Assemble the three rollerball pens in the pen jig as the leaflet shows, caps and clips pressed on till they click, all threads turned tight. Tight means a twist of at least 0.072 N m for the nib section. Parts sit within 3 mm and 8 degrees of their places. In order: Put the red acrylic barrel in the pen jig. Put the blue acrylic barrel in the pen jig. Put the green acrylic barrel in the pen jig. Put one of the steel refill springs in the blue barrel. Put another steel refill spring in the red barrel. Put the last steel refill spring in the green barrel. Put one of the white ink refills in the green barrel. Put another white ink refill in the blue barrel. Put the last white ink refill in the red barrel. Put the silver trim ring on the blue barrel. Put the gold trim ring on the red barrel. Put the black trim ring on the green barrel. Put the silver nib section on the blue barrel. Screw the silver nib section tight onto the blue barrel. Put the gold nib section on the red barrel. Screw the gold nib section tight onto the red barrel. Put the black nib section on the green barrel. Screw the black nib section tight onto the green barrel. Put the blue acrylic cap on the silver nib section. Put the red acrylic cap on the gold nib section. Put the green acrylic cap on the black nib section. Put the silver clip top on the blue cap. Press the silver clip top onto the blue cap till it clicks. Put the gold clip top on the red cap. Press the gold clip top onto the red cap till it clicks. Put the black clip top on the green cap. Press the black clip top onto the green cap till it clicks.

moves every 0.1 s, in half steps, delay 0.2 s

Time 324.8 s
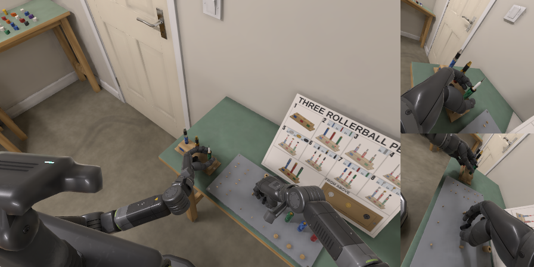C552 R540710343500600500449500586025t515527624i523567625m506567626r490540566l479539559e569633253 L494700384580531551554500416030t515476624i524431625m506430626r490460566l479461560e396709322

hold
hold
hold
L498498501
R498496501
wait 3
Rt500504500i500496500m500494499 Lt500495500i500505500m500506500
L498498501501500497500
Rt500504500i500496500 Li500505500m500506500
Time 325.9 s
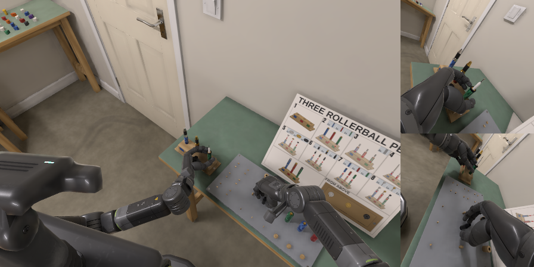C552 R540710344500600500449500586025t515527624i523567625m506567626r490540566l479539559e569633254 L494700384580531551554500416030t515476624i524431625m506430626r490460566l479461560e396709322

Rt500503500i500495500m501496500 Lt500496500i500505500m500506500
Rt500503500m501496500 Lt500496500i500505500m500506500
Rt500503500i500495500 L497500499i500505500m500506500
Rt500504500i500495500m500496500 Lt500496500i500506500m500506499
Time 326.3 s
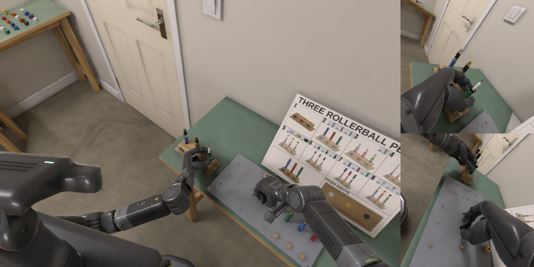C552 R540710344500600500449500586015t515531624i524562625m506561625r490540566l479539559e569633254 L494700385580530551554500416019t515471624i524437625m506437626r490460566l479461560e396709322

R497496499t500504500i500495500m500496500 Lt499501500i500505500m500501499
R497486499t500499500i500495500m500496500
R498472501t500501500i500499500m499500500 Lt500494498i499502499m500504498
R498460501t500507498i499498499m499498499r500500499 Lt501489497i499503498m499506498r500500498l500500498
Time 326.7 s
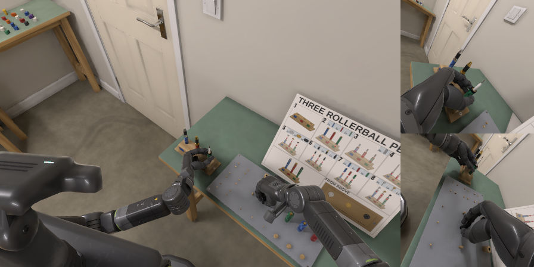C552 R540709344500600500449500586007t515534625i524557626m507557625r490540566l479539559e569633254 L493700385580530552554500416012t515469625i525443626m507441626r490460566l479461560e396709322

R497454499500498500500t501513496i499497498m499497498r500500497l500500497 Lt501486497i498504498m499507498r500500497
R496456501500490500500t501513496i499495498m500495498l501500497 Ll501500497
R495458503500480500500r500500497 Lt501489497i499505498m500507497r500500497
R493460507500470500500i499494498m500494497r500500497l501501498 Li499506498m500508497r500500497l501499498
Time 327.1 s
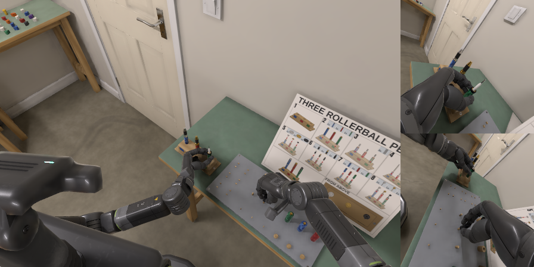C552 R540703343500600500449500586005t515535624i524556626m506556625r490540565l478539559e569633251 L493700385580530551554500416010t515467624i524443625m506442626r490460564l479461558e396709322

R488462511498464501500l500500498 Ll500500498
R481464515500460500500r500500497l500500498 Lr500500497l500500498
R478468517500458500500r500500497l500500498
R476474521500458500500 Lr500499497l500499498
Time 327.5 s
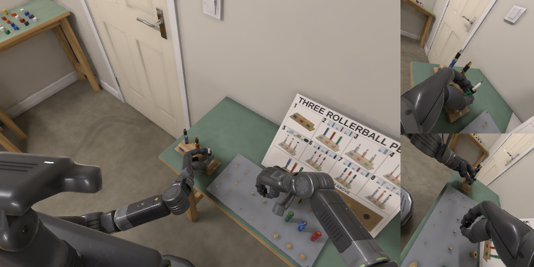C552 R539696345500600501435499576004t515536624i524555625m506556625r490540562l479540555e569631254 L493700385580530552554500416010t515467624i524443625m507442626r490460561l479460555e396709322

R474480523500458500500r500501497l500501498
R471482525500458500500e498480564
R471482525499458498500e494480562 Li499505498r500499498l500499498
R471482525499458498500i498494498r499501499l500501499
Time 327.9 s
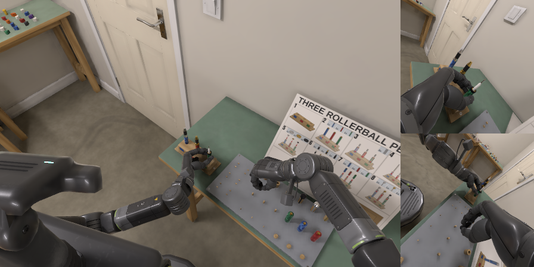C552 R535691348500600501417499555004t515536624i524555625m506556625r491540559l479540553e570629263 L493700385580530552554500416010t515467624i524443625m507442626r490459558l478459553e396709322

R471484525500458500500
R473486524500458500500 Lm499507497r500498499
R473482524500458500500r500501499
R471482522500460500500
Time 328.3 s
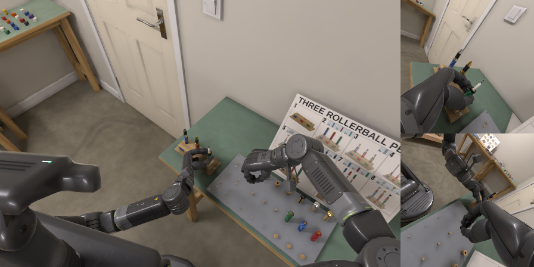C552 R529688353500600500404500530004t515536624i524555625m506556625r490542557l478541552e568626275 L493700385580530551554500416010t515467624i524443625m507442626r490458556l478458551e395708322

R471482525500460500500e481492564
R471482525500458500500e478490564
R471482525499458498500e473486567
R473482524499458498500
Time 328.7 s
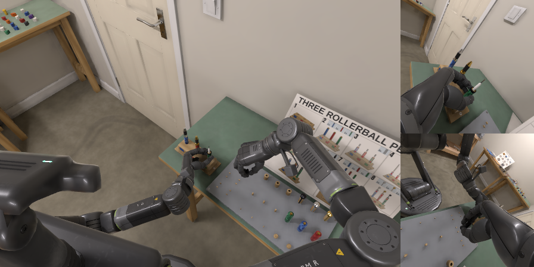C552 R524685358500600500400500503004t515536624i524555625m506556625r490542556l478542551e565625287 L493700385580530551554500416010t515467624i524443625m506442626r490457556l478458551e396709322

R471482522500458500500
R471484522500458500500
R471482522500460500500
R471482525500460500500
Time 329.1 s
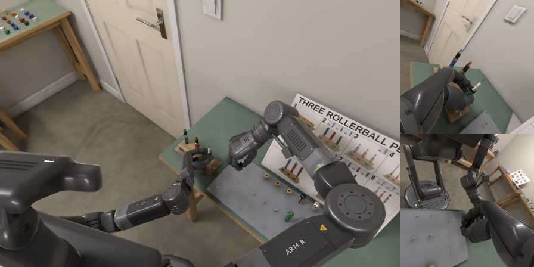C552 R519682363500600500403500474004t515536624i524555625m506556625r490542556l478542551e560624299 L493700385580530552554500416010t515467624i524443625m506442626r490457556l478458551e396709322

R471482525500458500500
R471484525502458499500e457490554
R471484522501458497500e454488553
R471482522499458498500e452490547
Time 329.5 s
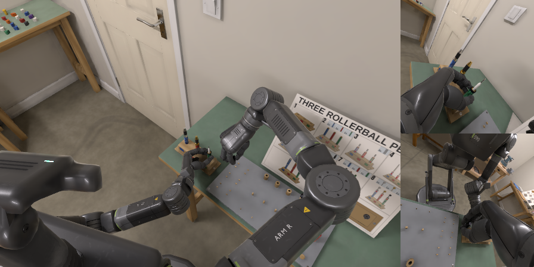C552 R514679367499600500414499449004t515536624i524555625m506556625r490542556l478542551e553623310 L493700385580530552554500416010t515467624i524443625m506442626r490457556l478458551e396709322

R471482522499458498500e449496552
R471482525500460500500e448494548
R470482523500458500500e446494545
R471482522500458500500e445494543
